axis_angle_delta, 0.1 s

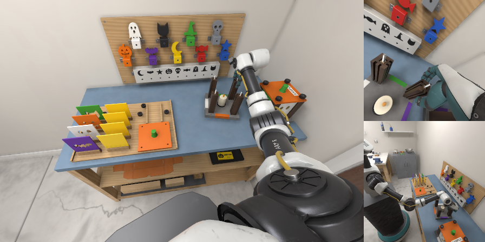R 532 -648 143, 2 1 -100, 81 -59 1, 45, tips 15 16 124, 24 77 125, 7 76 125, -10 42 60, -21 38 55. Base. Head -29 49. Camera 78 -43 641, 55 -31 -78, -48 -88 1

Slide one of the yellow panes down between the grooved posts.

position: 0.0 0.0 0.3; gripper: 4.5; thumb: 0.0 0.1 0.0; index: 0.0 0.0 0.0; middle: 0.0 0.1 0.0; ring: 0.0 -0.2 0.4; little: 0.1 0.0 0.1
base: 0.0 0.0 0.0
head: -0.1 -0.2
